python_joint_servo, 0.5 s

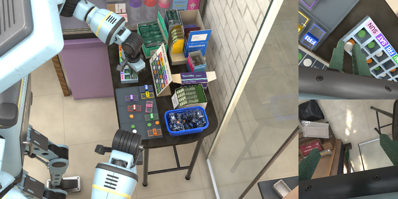R joints 73 39 -67 116 70 -102 70, 400 -164 950, 0 0 -100, 0 100 0, 110. L joints 53 53 -65 89 61 -73 70, 433 360 757, 1 0 -100, -59 81 0, 16. Torso joints 491. Base. Camera 415 -580 2066, 5 52 -85, 100 -6 2
right.servo_j([1.281, 0.677, -1.169, 2.024, 1.218, -1.784, 1.225])
right.gripper.move(0.110)
left.servo_j([0.929, 0.921, -1.128, 1.559, 1.058, -1.272, 1.224])
left.gripper.move(0.016)
torso.move(0.491)
base.move(0.000, 0.000, 0.000)

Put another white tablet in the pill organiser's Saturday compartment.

left.servo_j([0.920, 0.974, -1.119, 1.484, 1.116, -1.215, 1.029])
left.gripper.move(0.014)
